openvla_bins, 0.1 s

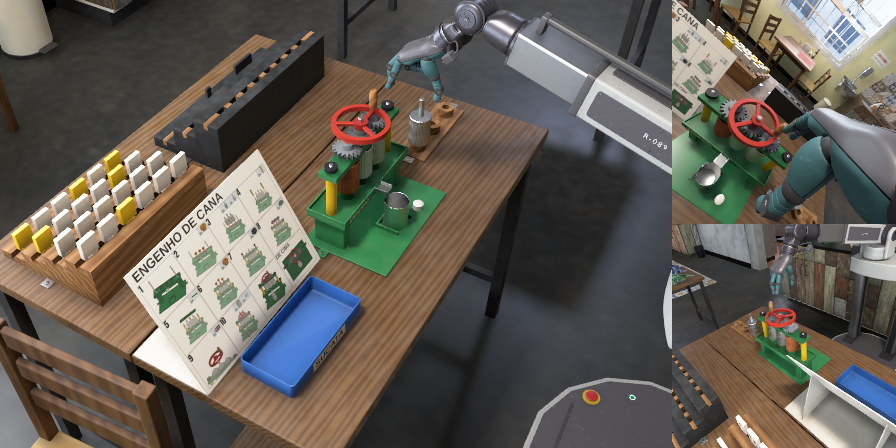R 164 -287 1673, 1 71 71, -89 -32 33, 93, tips 15 -7 122, 24 101 120, 6 102 123, -8 32 78, -18 32 70. Base. Camera 1324, 0 -71 -70

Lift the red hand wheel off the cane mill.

120 126 127 127 126 125 255 128 128 128 128 128 128 128 128 128 128 128 128 128 128 128 128 128 128
